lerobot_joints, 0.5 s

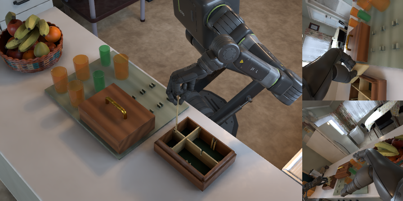R joints 75 51 -18 113 -78 63 -100, 455 -132 302, -14 97 -19, 99 14 -2, 96, tips 15 -12 123, 21 106 124, 4 106 125, -13 107 122, -28 104 102. L joints 150 101 -103 122 88 -78 -18, 402 453 126, 32 31 -90, -84 54 -11, 0, tips 15 -40 124, 23 -53 125, 6 -54 125, -10 -42 56, -22 -42 51. Torso joints 182. Base. Camera 868 1167 1039, -31 -60 -73, -90 44 2
{"right_j1.pos": 75.0, "right_j2.pos": 50.5, "right_j3.pos": -18.3, "right_j4.pos": 112.7, "right_j5.pos": -78.4, "right_j6.pos": 63.4, "right_j7.pos": -99.8, "right_grip.pos": 100, "right_thumb_x.pos": 14.9, "right_thumb_y.pos": -12.0, "right_thumb_z.pos": 123.1, "right_index_x.pos": 21.1, "right_index_y.pos": 105.6, "right_index_z.pos": 124.2, "right_middle_x.pos": 3.9, "right_middle_y.pos": 106.3, "right_middle_z.pos": 125.3, "right_ring_x.pos": -12.6, "right_ring_y.pos": 106.7, "right_ring_z.pos": 121.6, "right_little_x.pos": -28.1, "right_little_y.pos": 104.4, "right_little_z.pos": 102.2, "left_j1.pos": 149.8, "left_j2.pos": 101.2, "left_j3.pos": -102.8, "left_j4.pos": 121.7, "left_j5.pos": 87.6, "left_j6.pos": -78.5, "left_j7.pos": -17.7, "left_grip.pos": 0, "left_thumb_x.pos": 14.5, "left_thumb_y.pos": -40.1, "left_thumb_z.pos": 123.5, "left_index_x.pos": 23.1, "left_index_y.pos": -53.5, "left_index_z.pos": 125.0, "left_middle_x.pos": 5.8, "left_middle_y.pos": -54.2, "left_middle_z.pos": 124.7, "left_ring_x.pos": -10.4, "left_ring_y.pos": -42.3, "left_ring_z.pos": 56.0, "left_little_x.pos": -22.0, "left_little_y.pos": -41.6, "left_little_z.pos": 50.8, "t1.pos": 181.9, "forward.pos": 0.0, "left.pos": 0.0, "turn_left.pos": 0.0}

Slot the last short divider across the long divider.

{"right_j1.pos": 75.0, "right_j2.pos": 50.5, "right_j3.pos": -18.3, "right_j4.pos": 112.7, "right_j5.pos": -78.4, "right_j6.pos": 63.4, "right_j7.pos": -99.8, "right_grip.pos": 100, "right_thumb_x.pos": 14.9, "right_thumb_y.pos": -12.0, "right_thumb_z.pos": 123.1, "right_index_x.pos": 21.1, "right_index_y.pos": 105.6, "right_index_z.pos": 124.3, "right_middle_x.pos": 3.9, "right_middle_y.pos": 106.3, "right_middle_z.pos": 125.3, "right_ring_x.pos": -12.6, "right_ring_y.pos": 106.7, "right_ring_z.pos": 121.6, "right_little_x.pos": -28.2, "right_little_y.pos": 104.3, "right_little_z.pos": 102.2, "left_j1.pos": 148.3, "left_j2.pos": 99.9, "left_j3.pos": -100.3, "left_j4.pos": 84.1, "left_j5.pos": 115.8, "left_j6.pos": -93.0, "left_j7.pos": -77.2, "left_grip.pos": 0, "left_thumb_x.pos": 16.5, "left_thumb_y.pos": -58.1, "left_thumb_z.pos": 115.5, "left_index_x.pos": 21.0, "left_index_y.pos": -43.5, "left_index_z.pos": 120.9, "left_middle_x.pos": 5.3, "left_middle_y.pos": -45.2, "left_middle_z.pos": 120.2, "left_ring_x.pos": -10.6, "left_ring_y.pos": -42.5, "left_ring_z.pos": 55.9, "left_little_x.pos": -21.7, "left_little_y.pos": -41.6, "left_little_z.pos": 50.7, "t1.pos": 182.0, "forward.pos": 0.0, "left.pos": 0.0, "turn_left.pos": 0.0}
